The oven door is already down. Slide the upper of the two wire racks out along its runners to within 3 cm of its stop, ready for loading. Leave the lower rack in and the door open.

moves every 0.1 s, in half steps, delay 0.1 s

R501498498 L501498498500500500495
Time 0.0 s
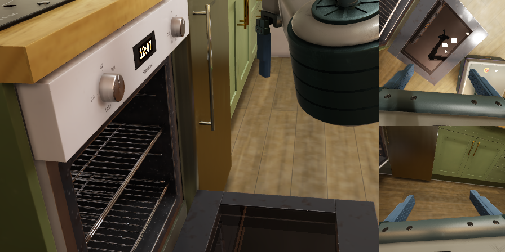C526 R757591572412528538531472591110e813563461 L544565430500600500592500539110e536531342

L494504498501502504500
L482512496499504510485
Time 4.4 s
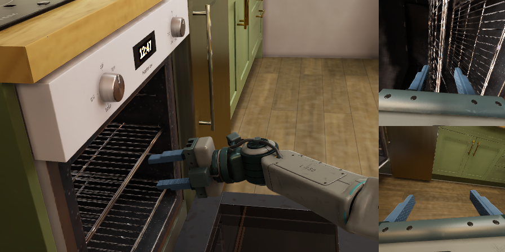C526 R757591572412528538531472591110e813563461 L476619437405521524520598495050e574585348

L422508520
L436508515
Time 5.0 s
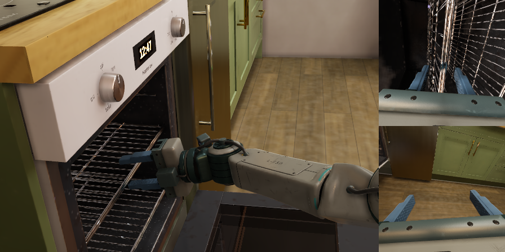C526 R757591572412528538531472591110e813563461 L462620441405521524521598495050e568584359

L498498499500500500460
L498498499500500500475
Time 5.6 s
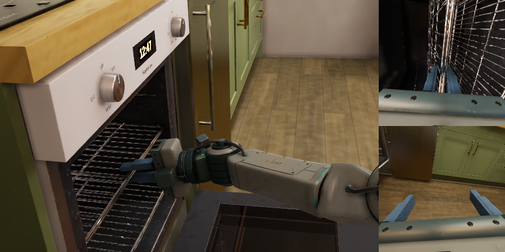C526 R757591572412528538531472591110e813563461 L461620441405520524519598495016e568584360

hold
L509500497
L523500493
L544498487
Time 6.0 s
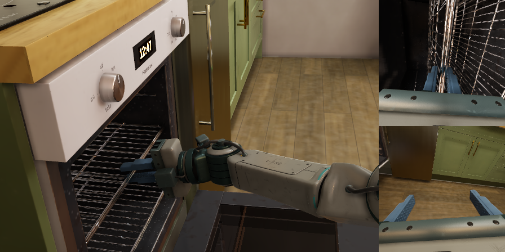C526 R757591572412528538531472591110e813563461 L461620441405520525519598495016e568584360

L563500483
L582498477
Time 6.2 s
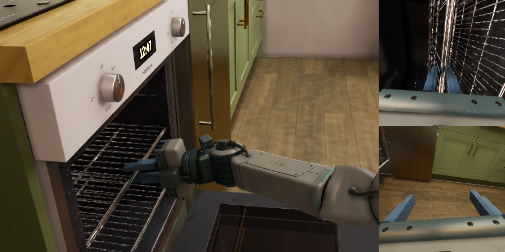C526 R757591572412528538531472591110e813563461 L464620441405520524519598495016e569585358

L597498473
L607498470
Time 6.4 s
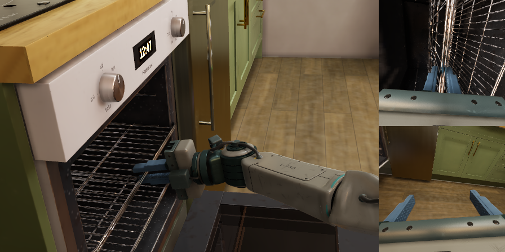C526 R757591572412528538531472591110e813563461 L470620439405520524519598495016e572585354

L611498470
L614498468
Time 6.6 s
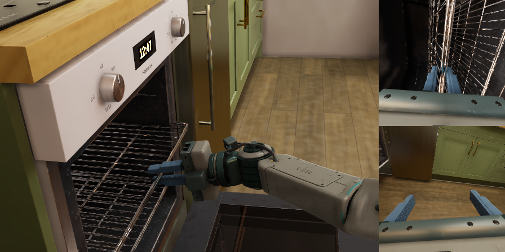C526 R757591572412528538531472591110e813563461 L478620437405520524519598495016e575586348

L614498468
L614498468
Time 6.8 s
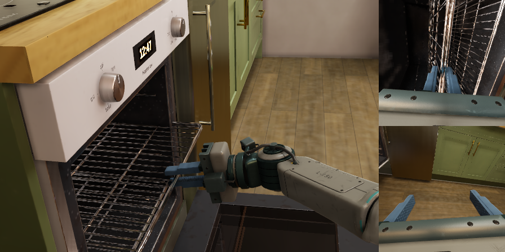C526 R757591572412528538531472591110e813563461 L487620435405520524519598495016e579587343

L612498468
L612498468
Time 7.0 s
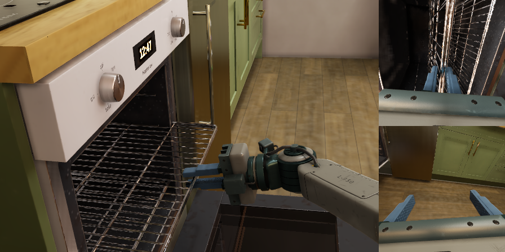C526 R757591572412528538531472591110e813563461 L496620433405520524519598495016e583588339

L609498469
L602498471
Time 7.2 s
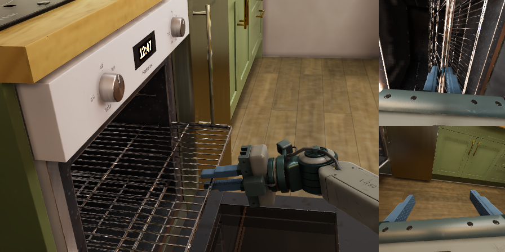C526 R757591572412528538531472591110e813563461 L504620430405519524519598495016e588589335

L591498473
L573498478
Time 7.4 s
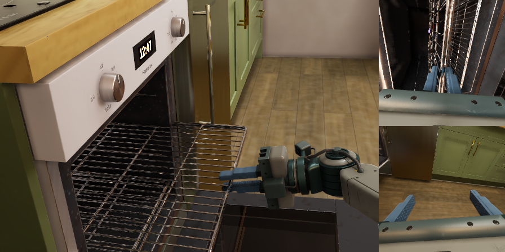C526 R757591572412528538531472591110e813563461 L513620428405519524519598495016e594590331

L556498483
L538498487
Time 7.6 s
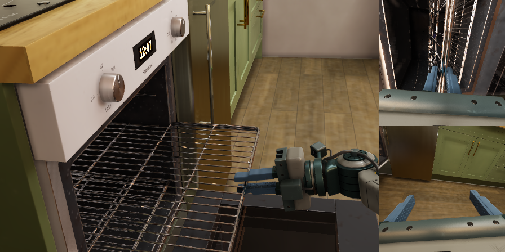C526 R757591572412528538531472591110e813563461 L519620427405519524519598495016e599591329

L527498490
hold
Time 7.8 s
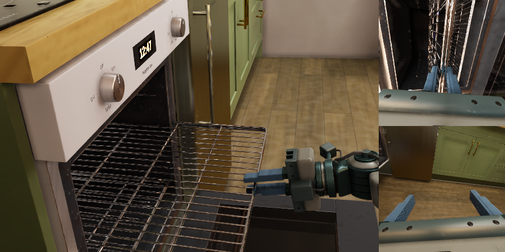C526 R757591572412528538531472591110e813563461 L523620426405519524519598495016e602591328

hold
hold
